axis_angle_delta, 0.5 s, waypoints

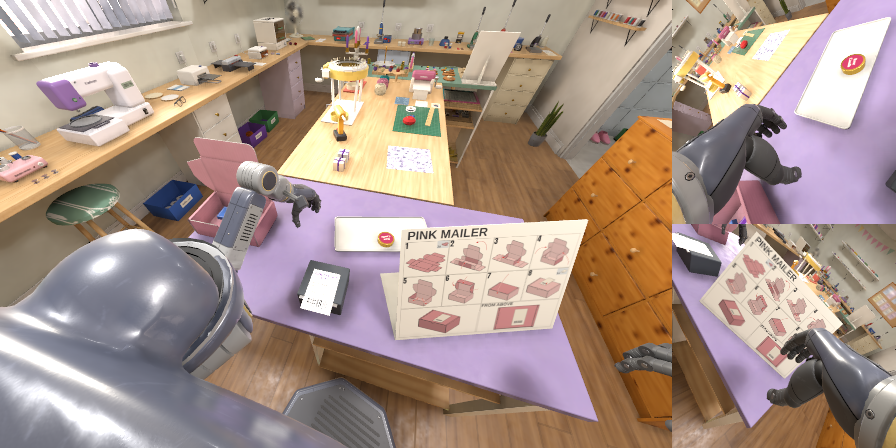R 378 -340 1012, 12 13 -98, 65 73 18, 60, tips 15 9 125, 21 84 126, 4 84 125, -13 85 121, -28 87 109. L 464 379 923, 0 0 -100, -100 9 0, 66, tips 15 -6 124, 21 -88 125, 4 -88 125, -13 -88 122, -27 -89 109. Base. Head 32 48. Camera 99 42 1430, 56 36 -74, 53 -85 0

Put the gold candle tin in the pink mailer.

right position: 0.0 0.0 0.0; thumb: 0.0 0.0 0.0; index: 0.0 0.0 0.0; middle: 0.0 0.0 0.0; ring: 0.0 0.0 0.0; little: 0.0 0.0 0.0
left position: 5.4 -9.4 -0.2; rotation: 0.02 -0.02 -1.00 7.6; gripper: 7.1; thumb: 0.0 0.3 0.0; index: 0.0 -0.3 0.0; middle: 0.0 -0.2 0.0; ring: 0.0 -0.2 0.0; little: 0.0 -0.4 -0.2
base: 0.0 0.0 0.0
head: -0.1 0.0
